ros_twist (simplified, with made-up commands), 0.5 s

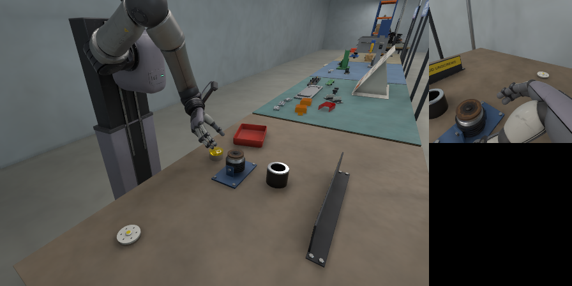R 441 -121 98, 73 10 -68, 13 -99 0, 68, tips 13 -1 105, 20 79 105, 5 79 105, -9 34 55. Base. Camera 734 -656 396, -44 77 -46, 88 48 -2

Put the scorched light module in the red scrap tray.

twist: {linear: {x: 0.017, y: -0.012, z: 0.010}, angular: {x: 0.00, y: -0.01, z: 0.02}}
gripper: {position: 0.068}
thumb: {thumb_x: 0.000, thumb_y: 0.000, thumb_z: 0.000}
index: {index_x: 0.000, index_y: 0.000, index_z: 0.000}
middle: {middle_x: 0.000, middle_y: 0.000, middle_z: 0.000}
ring: {ring_x: 0.000, ring_y: 0.000, ring_z: 0.000}
cmd_vel: {linear: {x: 0.000, y: 0.000}, angular: {z: 0.000}}
